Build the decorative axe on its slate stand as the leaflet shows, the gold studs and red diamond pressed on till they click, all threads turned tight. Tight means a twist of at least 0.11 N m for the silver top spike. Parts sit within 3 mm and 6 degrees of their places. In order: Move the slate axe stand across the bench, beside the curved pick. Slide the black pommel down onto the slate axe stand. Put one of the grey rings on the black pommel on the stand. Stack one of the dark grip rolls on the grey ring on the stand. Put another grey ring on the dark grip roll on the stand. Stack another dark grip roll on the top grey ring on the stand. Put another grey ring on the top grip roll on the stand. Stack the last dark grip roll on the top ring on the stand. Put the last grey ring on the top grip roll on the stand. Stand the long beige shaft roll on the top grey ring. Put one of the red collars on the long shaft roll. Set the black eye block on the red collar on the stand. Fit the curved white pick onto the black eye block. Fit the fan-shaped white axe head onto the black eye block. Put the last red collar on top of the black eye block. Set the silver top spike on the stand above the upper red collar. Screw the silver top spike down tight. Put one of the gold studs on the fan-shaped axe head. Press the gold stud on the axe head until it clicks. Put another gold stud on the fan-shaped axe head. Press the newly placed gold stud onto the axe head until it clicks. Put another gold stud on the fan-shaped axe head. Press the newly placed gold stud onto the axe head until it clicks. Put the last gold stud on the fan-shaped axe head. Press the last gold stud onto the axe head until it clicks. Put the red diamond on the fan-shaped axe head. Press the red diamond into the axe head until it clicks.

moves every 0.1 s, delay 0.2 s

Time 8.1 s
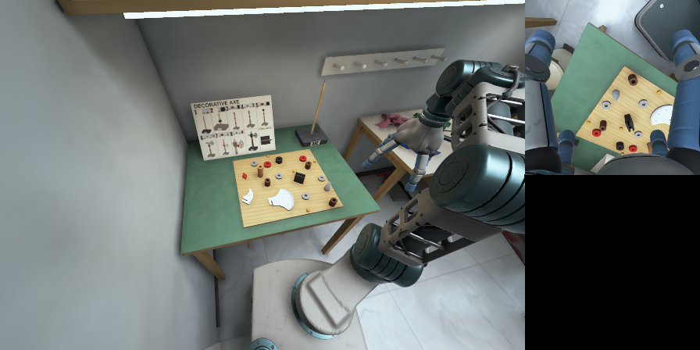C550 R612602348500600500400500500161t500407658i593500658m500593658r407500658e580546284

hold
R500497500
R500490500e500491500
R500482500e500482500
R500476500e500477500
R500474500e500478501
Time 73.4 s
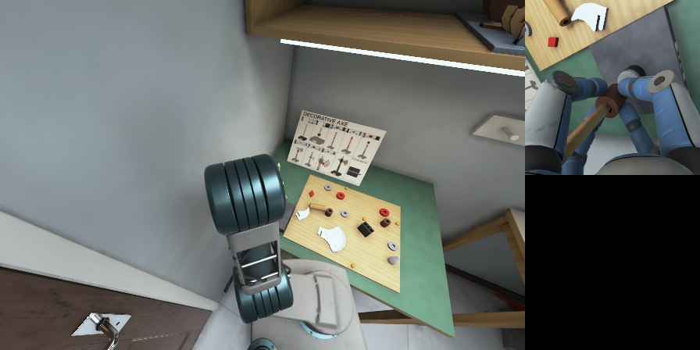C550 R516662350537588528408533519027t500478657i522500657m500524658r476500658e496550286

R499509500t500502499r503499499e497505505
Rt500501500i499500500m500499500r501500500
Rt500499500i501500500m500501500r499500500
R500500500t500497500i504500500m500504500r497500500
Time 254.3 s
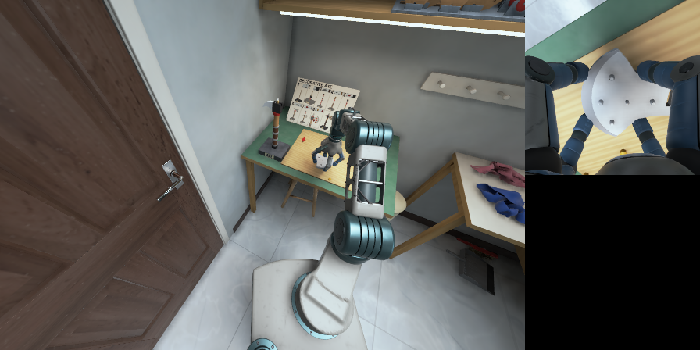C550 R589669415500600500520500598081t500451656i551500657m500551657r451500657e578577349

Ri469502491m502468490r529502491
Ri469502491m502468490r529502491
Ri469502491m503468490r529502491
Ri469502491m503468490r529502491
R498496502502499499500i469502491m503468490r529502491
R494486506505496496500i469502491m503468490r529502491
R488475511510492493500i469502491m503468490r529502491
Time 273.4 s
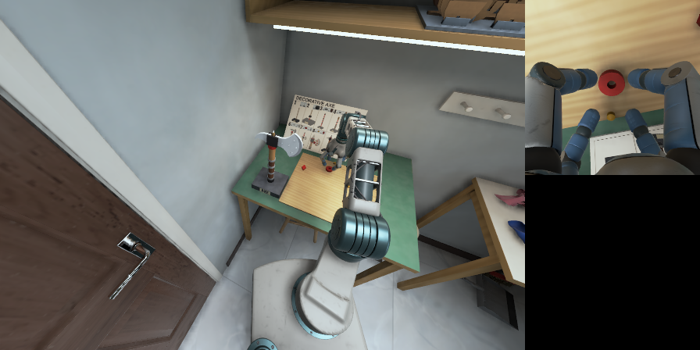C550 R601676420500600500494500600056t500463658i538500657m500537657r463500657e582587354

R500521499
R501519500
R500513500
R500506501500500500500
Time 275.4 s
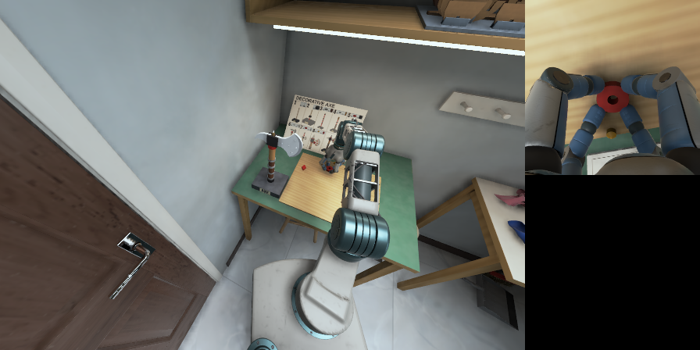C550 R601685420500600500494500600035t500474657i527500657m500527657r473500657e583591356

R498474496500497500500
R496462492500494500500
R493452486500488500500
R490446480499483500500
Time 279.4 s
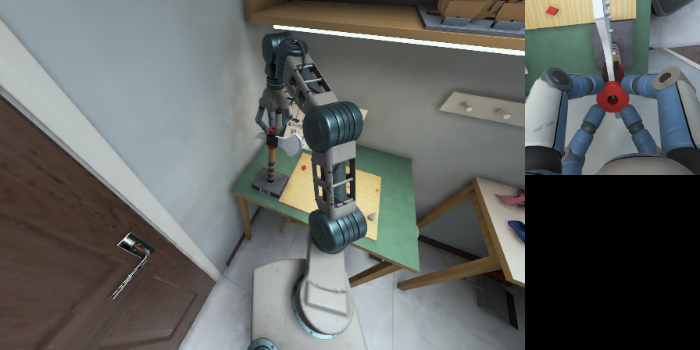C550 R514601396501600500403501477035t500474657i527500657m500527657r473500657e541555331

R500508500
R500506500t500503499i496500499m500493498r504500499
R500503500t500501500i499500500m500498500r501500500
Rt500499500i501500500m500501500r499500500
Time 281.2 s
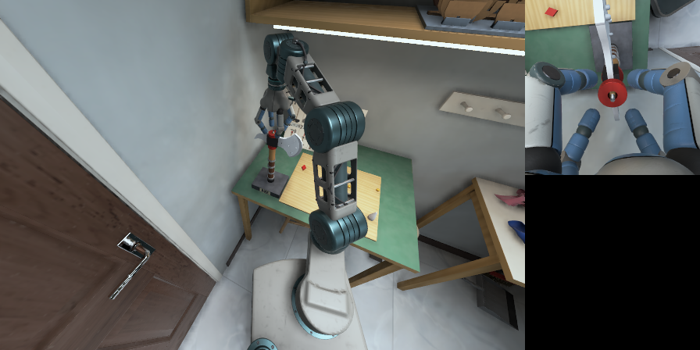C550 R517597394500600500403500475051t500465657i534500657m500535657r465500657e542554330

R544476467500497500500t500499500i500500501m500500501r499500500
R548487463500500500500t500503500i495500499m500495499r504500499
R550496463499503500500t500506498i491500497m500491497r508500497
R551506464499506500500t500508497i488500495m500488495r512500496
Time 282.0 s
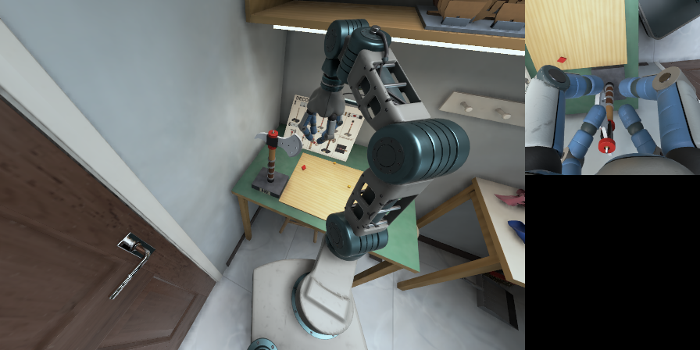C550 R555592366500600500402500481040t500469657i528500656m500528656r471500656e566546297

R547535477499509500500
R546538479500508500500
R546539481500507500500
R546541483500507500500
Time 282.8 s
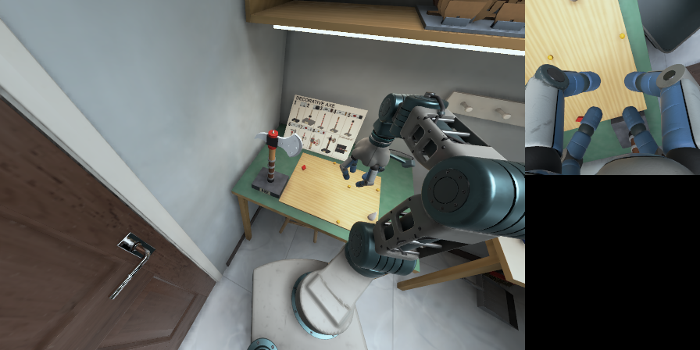C550 R593625349499600499400499504046t500467658i533500657m500532657r468500657e576546281

R544546492501505499500
R544546493500505499500
R543546494500506499500
R542546495501506499500
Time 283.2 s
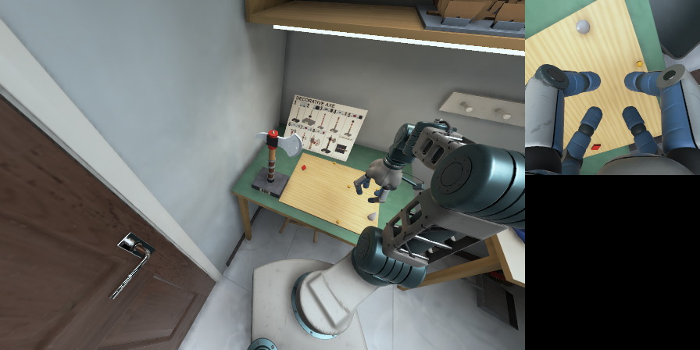C550 R612645345499600499401499511046t500467658i533500657m500532657r468500657e584547288

R540543496501505499500
R532535497501504499500
R522525499
R512512500
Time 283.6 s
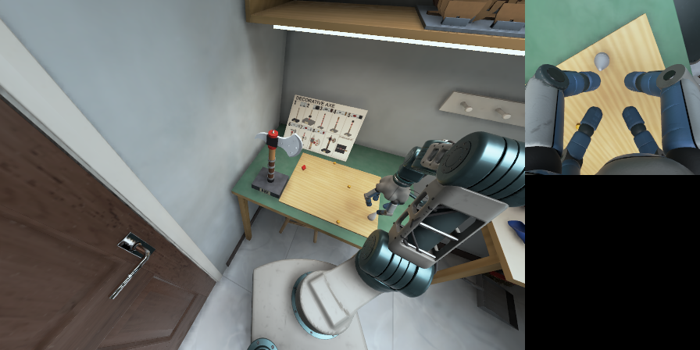C550 R627662343499600500402499519046t500467658i533500657m500532657r468500657e596551298

hold
R500500501500501499500
hold
hold
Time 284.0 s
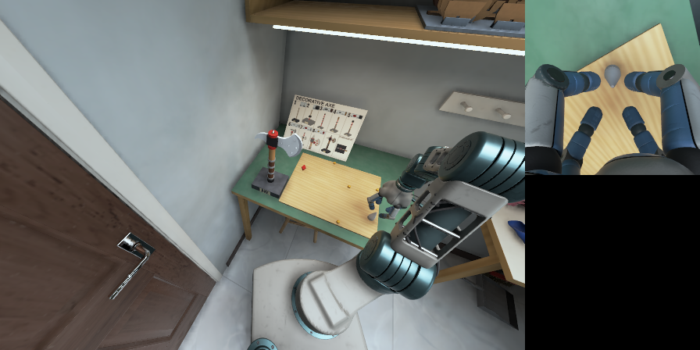C550 R631666343500600500402500520046t500467658i533500657m500532657r468500657e599553300

R500508500
R500517500
R500525500
R500529500
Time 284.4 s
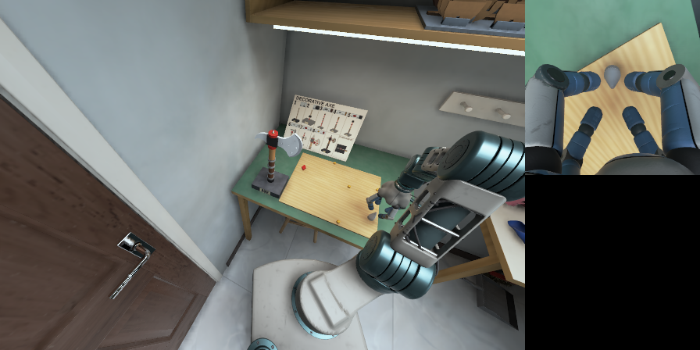C550 R631669343500600500402500520046t500467658i533500657m500532657r468500657e600554302

R500529499500500499500
R500526500
R500518500
R500511500
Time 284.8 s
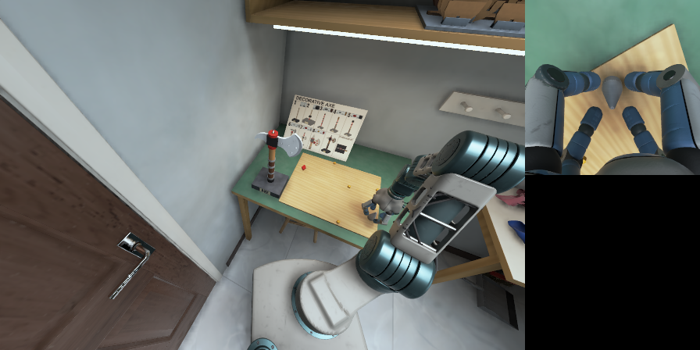C550 R630681343500600499402500520046t500467658i533500657m500532657r468500657e604558308

hold
R500501500
R500500500
Rt500512500i488500500m500488500r511500500
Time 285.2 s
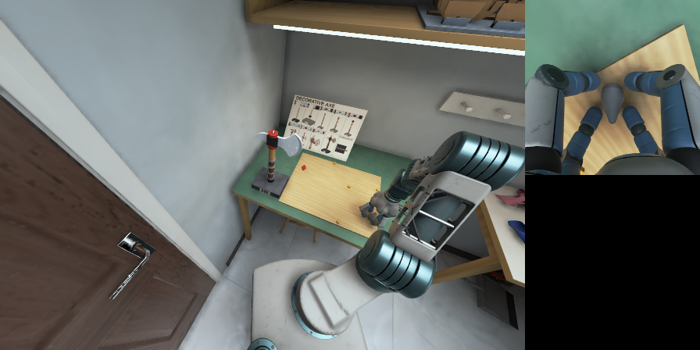C550 R631684343501600500402501520046t500467658i533500657m500532657r468500657e605560310

hold
Rt500513500i488500500m500488500r511500500
Rt500506500i494500500m500494500r510500500
Rt500500499i500500499m500500499r502500500
Rt500504497i494500497m500493497r504500498
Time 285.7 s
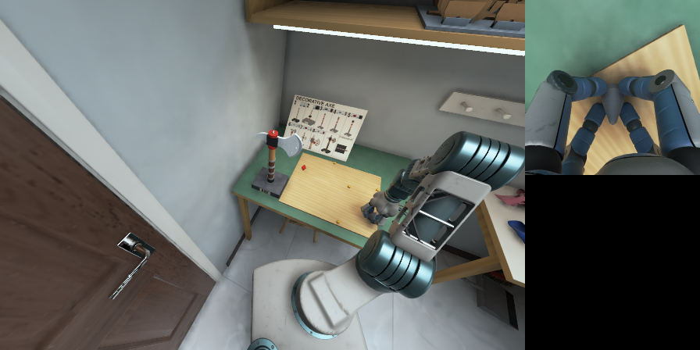C550 R631684343501600500402501520026t500478658i523500658m500523658r478500658e605560310

Rt500508496i489500495m500488494r508500495
Rt500508497m500489495
hold
Ri491500496
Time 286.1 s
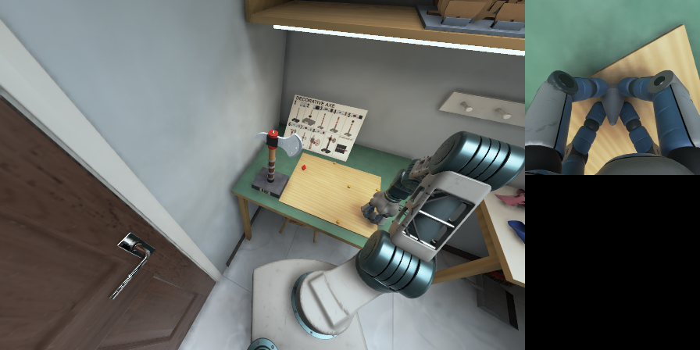C550 R631684343501600500402501520024t500479657i522500657m500522658r479500657e605560310

Rm500490496
hold
hold
R500494500
R499486501
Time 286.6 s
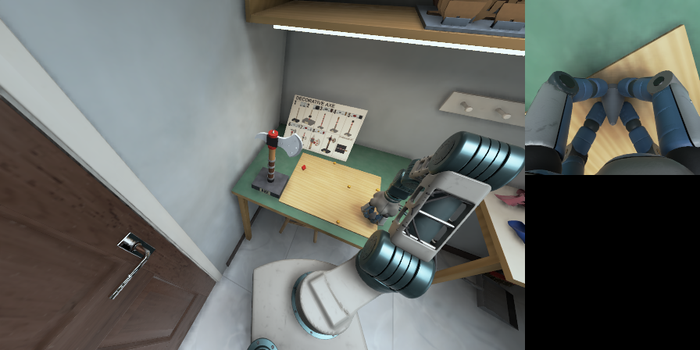C550 R631684343501600500402501520024t500479658i522500657m500522658r479500657e605560310

R495475503500499500500
R490465506500498500500
R480456511500496500500
R472450515500495501500t500508497i489500495m500488495r510500496
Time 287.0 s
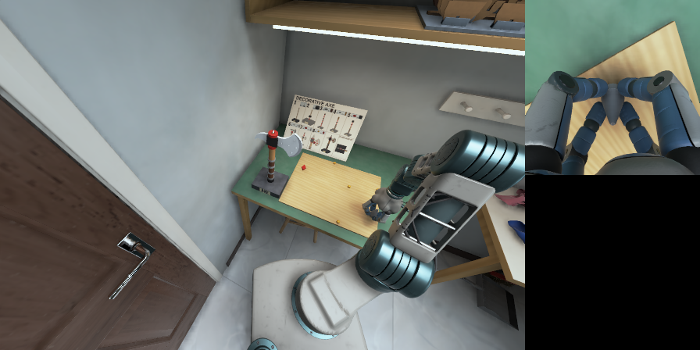C550 R629674344501600500402501519024t500479658i522500657m500522658r479500657e600555305

R465448516499493501500i488500494m500487494r511500495
R461448514499492500500t500509496i487500494
R459449512499492500500m500486494
R457449511500492501500
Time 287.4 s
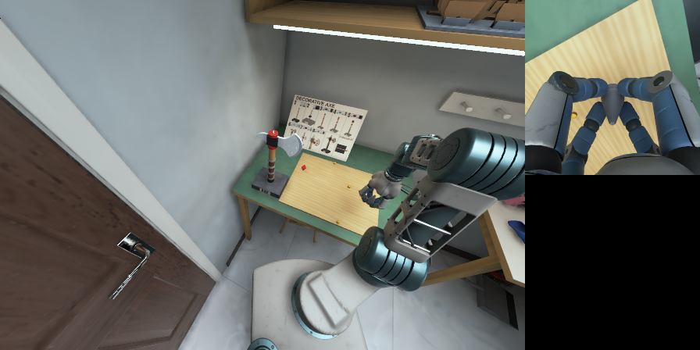C550 R615653350501600500400501510024t500479658i521500657m500522658r479500657e587548296

R456450510500492501500
R456451509499491501500
R454452509499491501500
R454452510499491501500
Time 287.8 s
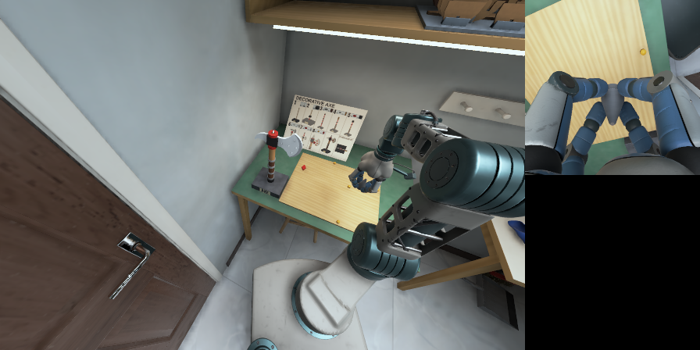C550 R597632354501600501400501498024t500479658i521500657m500522658r479500657e577546287

R453453510499491501500
R452455512499491501500
R451457514499491501500
R449458516499491501500
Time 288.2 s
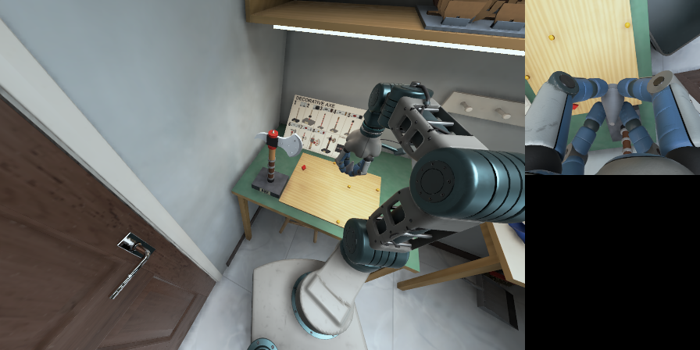C550 R578612358500600500401501485024t500479658i521500657m500522658r479500657e572546286

R448462519500491500500
R448466523500490500500
R447472527499490500500
R444478531499490500500
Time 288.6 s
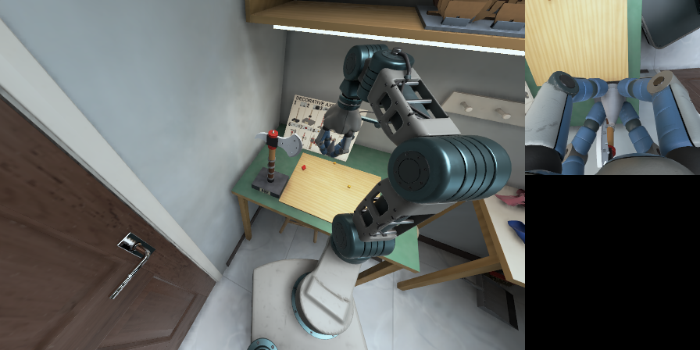C550 R557596366501600501404501472024t500479658i521500657m500522658r479500657e566546296

R444485535500490500500
R444492538500489501500
R445499540500489501500
R448506540500489500500
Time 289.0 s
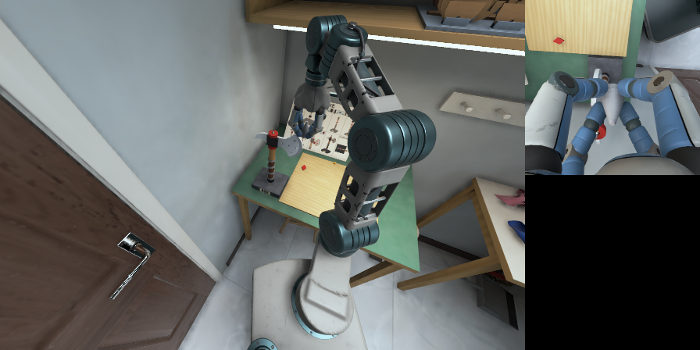C550 R534588380500600500409500458024t500479658i521500657m500522658r479500657e553548315

R456512534501490500500
R467516527501492501500
R481514516
R492512508
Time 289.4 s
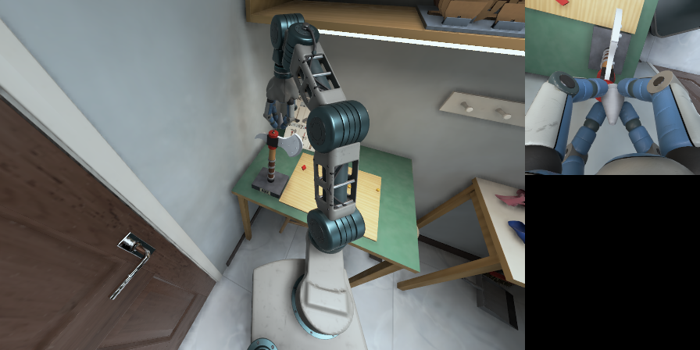C550 R517592393500600499416500446024t500479658i521500657m500522658r479500657e540555332

R498507502501499500500
R500502501
hold
Ri488500495r512500495
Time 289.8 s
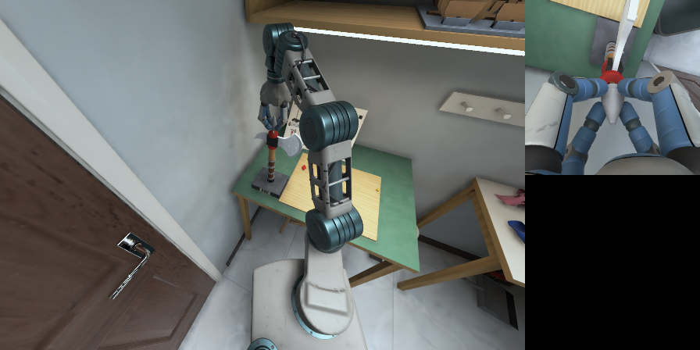C550 R514595396500600500417500445024t500479658i521500657m500522658r479500657e539555333

hold
R500501500
R501503500500501500500
R501505500t500506498i492501497m500490496r508500496
R501507500
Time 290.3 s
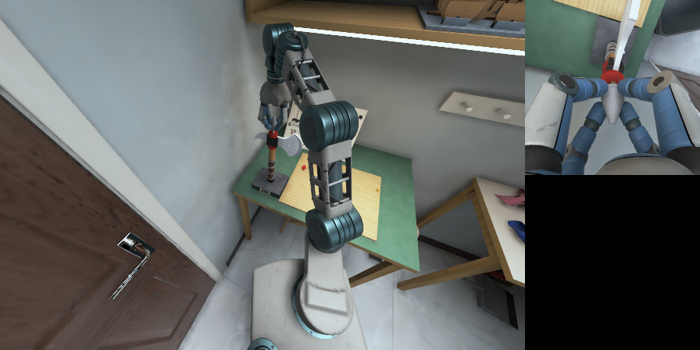C550 R514596396500600500416500445024t500479658i522500657m500522658r479500657e539555332

R500508500
R500508500
R500507500
R500506500
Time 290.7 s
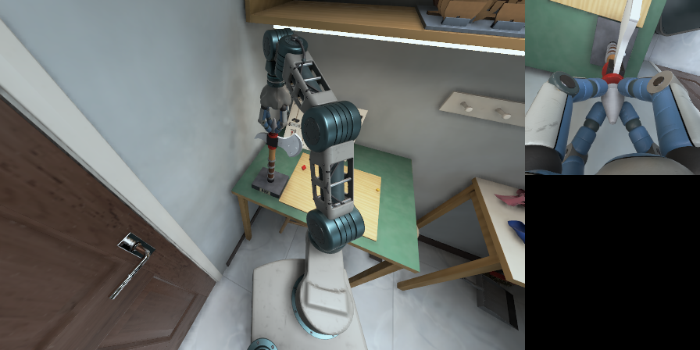C550 R514599396500600500416500445024t500479658i522500658m500522658r479500657e540555332

R500504500
Rt500507497i490501496m500488495r509501496
Rt500508496i489501495m500487494r511501495
Rt500509496i488501494m501486493r512501494
hold
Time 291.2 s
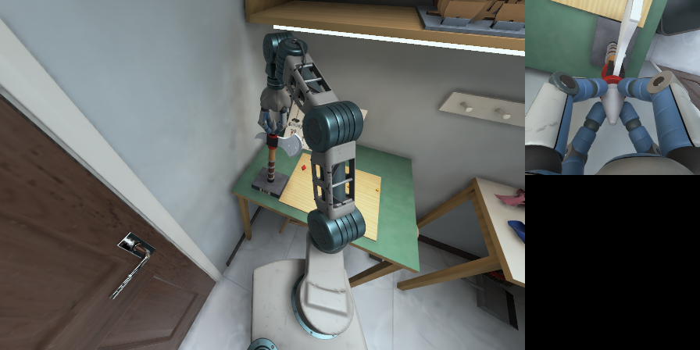C550 R514600396500600500416500445024t500479658i521500657m500521658r479500657e540555331

R500503500500504500500
R500503500500521500500
R500503500499540500500e500501501
R500503500499551500500
R500503500499554500500
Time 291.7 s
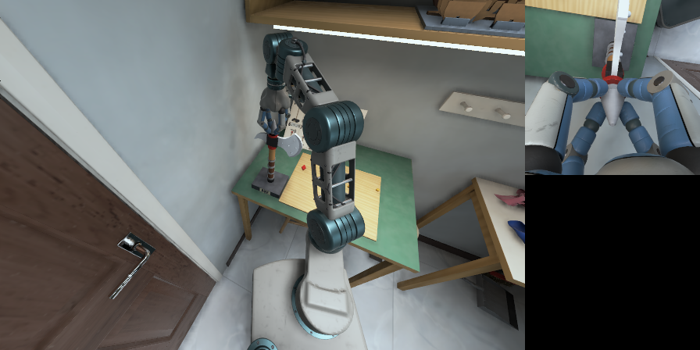C550 R515600396500600501404500471023t500479658i521500657m500521657r479500656e540555331

R500503500500554500500
R500503500500554500500
R500503501499554500500
R500503501499553500500
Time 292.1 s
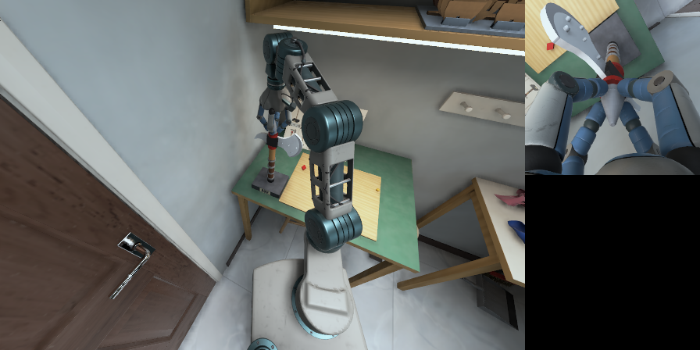C550 R514600396500600501411500547024t500479657i521500657m500522657r479500656e539553330

R500503501500553500500
R500502500500554500500
R500502501500554500500
R500503501500554500500
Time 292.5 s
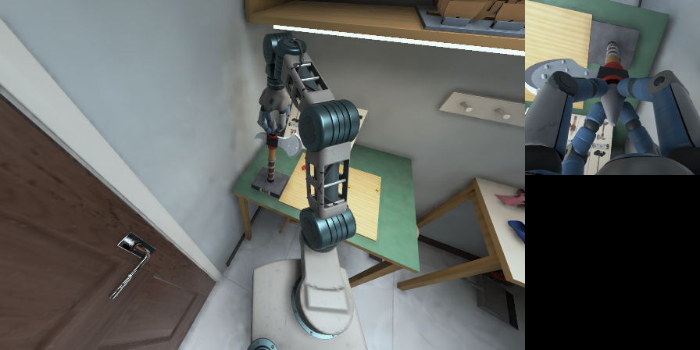C550 R514600396500600500469500595024t500479658i521500657m500521657r479500656e537553329

R500502501500553500500
R500502501500553500500
R500502501500554500500
R500502501500554500500
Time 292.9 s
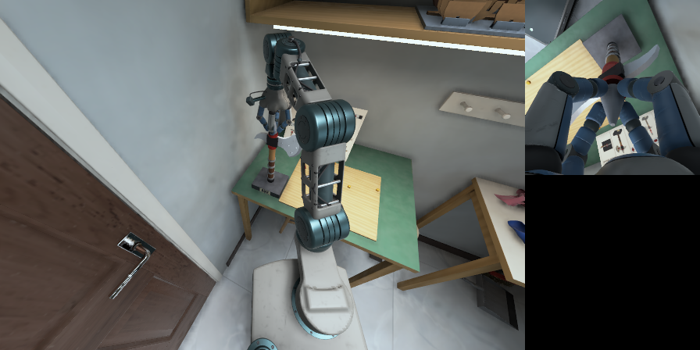C550 R514600396500600500543500590024t500479658i521500657m500521657r479500656e534552329

R500502501500554500500
R500502501500554500500
R500502501500554500500
R500502501500553500500
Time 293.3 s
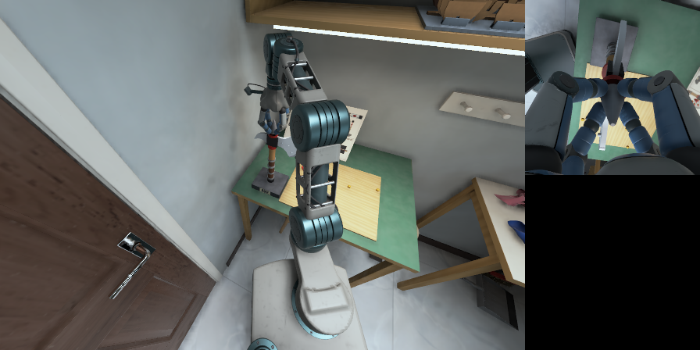C550 R514600396500600500594500534024t500479658i521500657m500521657r479500656e531552328

R500502501500553500500e497499498
R501502501500554500500
R501502501500554500500
R500502500500550499500
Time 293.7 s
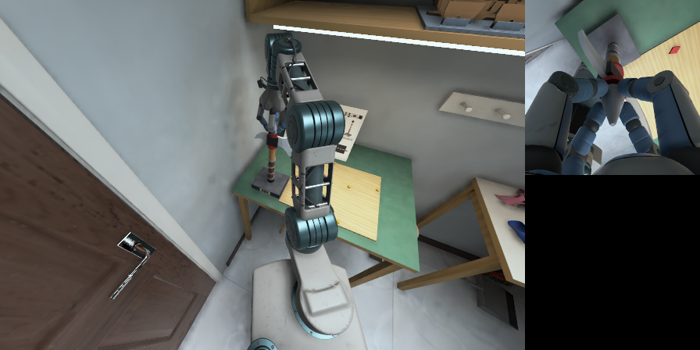C550 R514600396499600500591500459024t500479658i521500657m500521657r479500656e529552327

R500502500500532499500
R500502500500513500500
hold
Ri488501495m501486494r511501495
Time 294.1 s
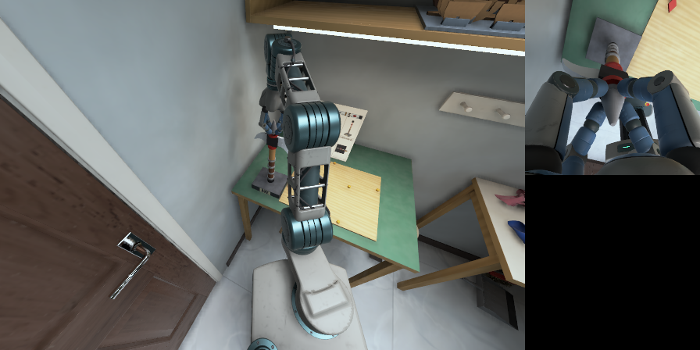C550 R514600396500600500562500421024t500479658i521500657m500521657r479500656e527552327

hold
Rt500504498i494500498m500493497r506500498
Rt500499500i500500499m500500499r501500500
Rt500498500i502500500m500502500r498500500
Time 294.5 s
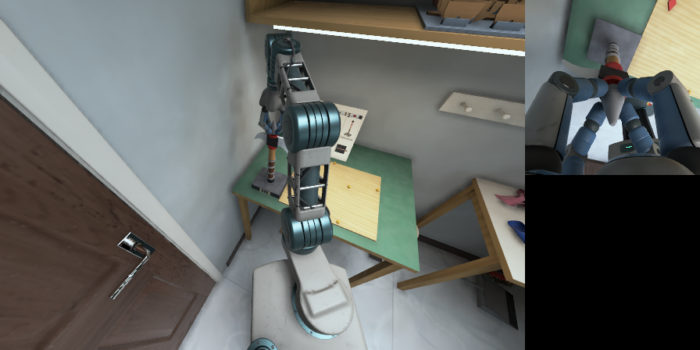C550 R514600396500600500562500421024t500479658i522500657m500522657r479500657e527552326

Rt500496500i504500500m500504500r496500500
Rt500491500i509500500m500509500r490500500
Rt500491500r490500500
Rt500494500i505500500m500505500r495500501
Rt500499500
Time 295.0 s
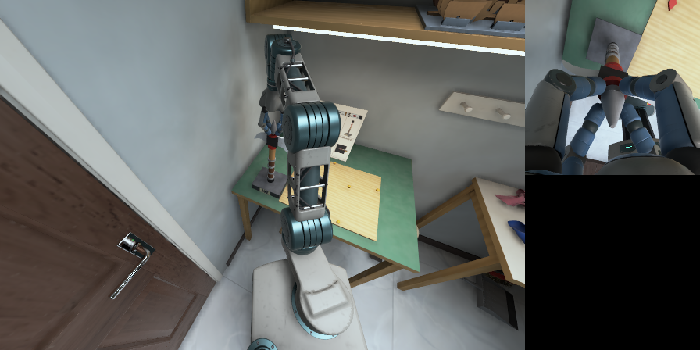C550 R514601396500600500562500421037t500472658i528500657m500528657r472500657e527552326

R500500500500488500500
R501500500500468500500
R501500500500452500500
R501500500500447500500
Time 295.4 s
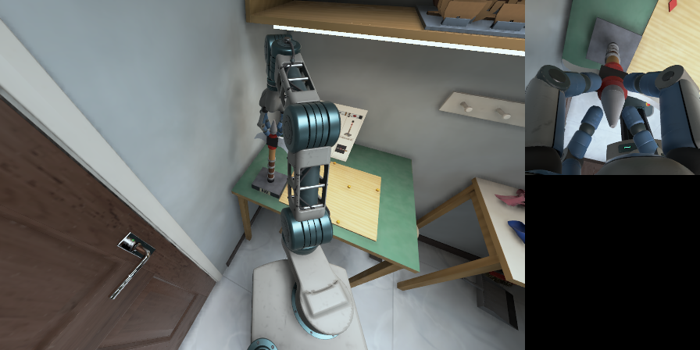C550 R514601396500600500571500430043t500469658i531500657m500531657r469500658e528552326

R500500500500446500500
R500500500500446500500
R500500500500446500500
R500500500500447500500
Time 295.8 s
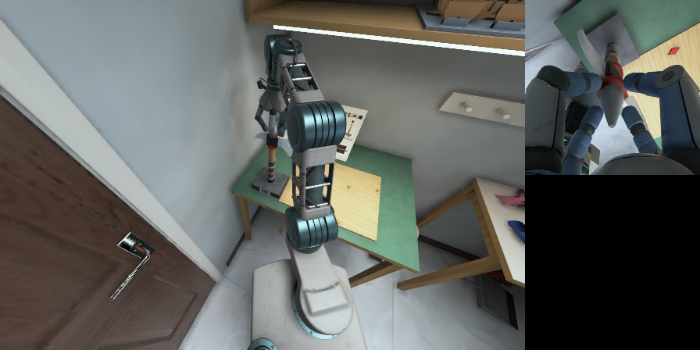C550 R515601396500600500600500499043t500469658i531500657m500531657r469500658e531552327

R500500500500447500500
R500500500500446500500
R500500500499446500500
R500500500499447500500
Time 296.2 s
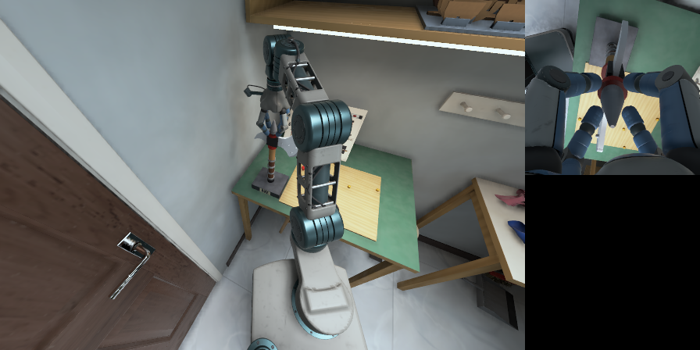C550 R514601396500600500572499569043t500469658i531500657m500531657r469500658e534552328

R500500501500447500500
R501500500500446500500
R500500500500446500500e508503504
R500500500500446500500
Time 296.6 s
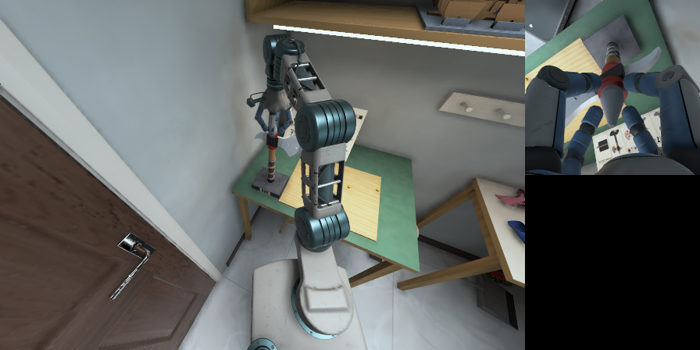C550 R514601396500600500502500600043t500469658i531500657m500531657r469500658e536552329

R500500500500446500500
R500500500499447500500
R499500500499447500500
R501500500500446500500
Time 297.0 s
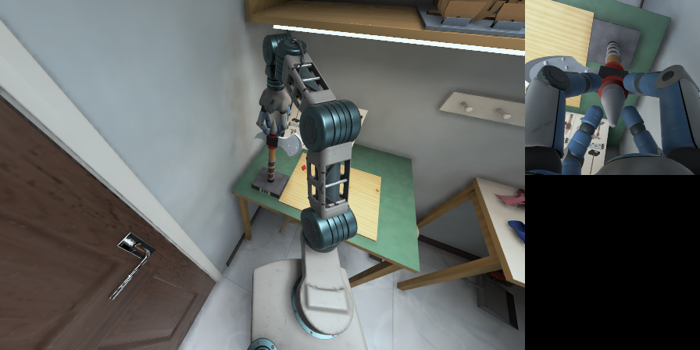C550 R514601396500600500431500572043t500469658i531500657m500531657r469500658e538553330

R501500500500446500500
R500500500500446500500
R499500500500446500500
R500500500500446500500
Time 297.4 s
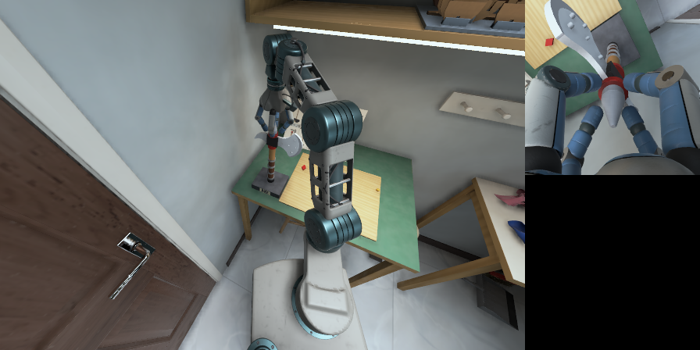C550 R515601396500600500400500503043t500469658i531500657m500531657r469500658e540554331

R500499500500447500500
R500500500500447500500e505505503
R500500500500446500500
R501500500500446500500
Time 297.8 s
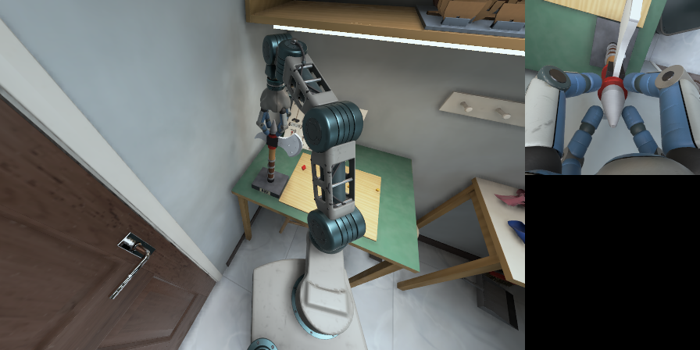C550 R514601396500600500427500431043t500469658i531500657m500531657r469500658e541556332

R500500500500458500500
R499500500500479500500
R501500500
hold
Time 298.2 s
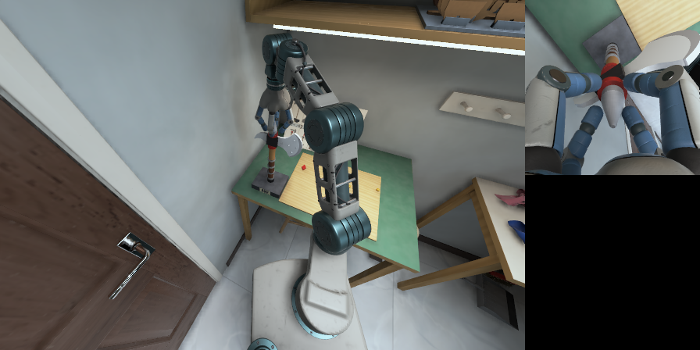C550 R514601396500600500485500401043t500469658i531500657m500531657r469500658e542556332

Rt500512500i489500500m500488500r513500500
hold
Rt500513500i488500500m500488500r513500500
Rt500503499i495500500m500498500r502500499
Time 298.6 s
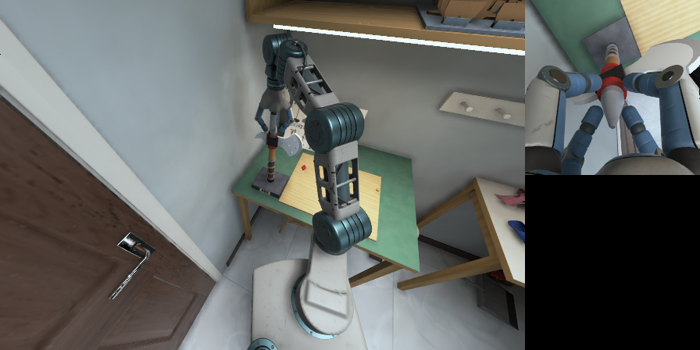C550 R515601396500600500486500401033t500475658i527500657m500526658r474500658e542556332

R500500500t500503498i497500499m500496498r505500497
Rt500506496i493500496m500491495r511500495
Rt500509496i490500495m500487494r514500494
Rt500507497i492500496m500490495r511500495
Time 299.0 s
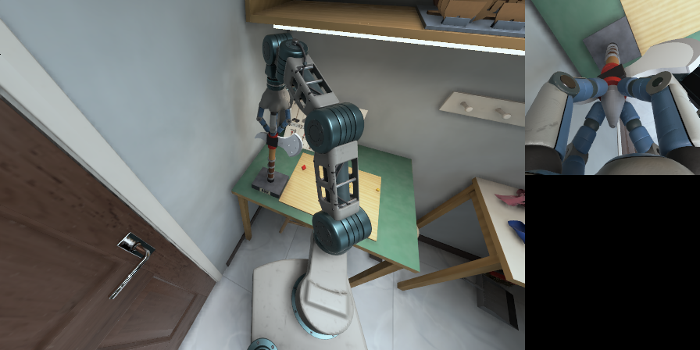C550 R514601396500600500486500401025t500479658i522500658m500522658r478500658e542556332

R500499500500512500500
R500499500500533500500
R500499500500550500500t500507497i491500496m500490496r511500495
R500499500500556500500t500508497i490500495m500488495r512500495
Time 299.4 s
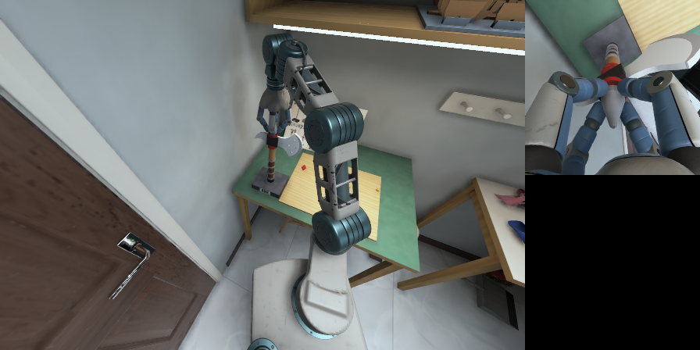C550 R514601396500600500466500406024t500479658i522500658m500522658r479500658e542556332

R500499500500556500500t500509496i489500494m500487494r514500494
R500499500500556500500i488500494m500486494
R500499500500556500500
R500499500500556500500
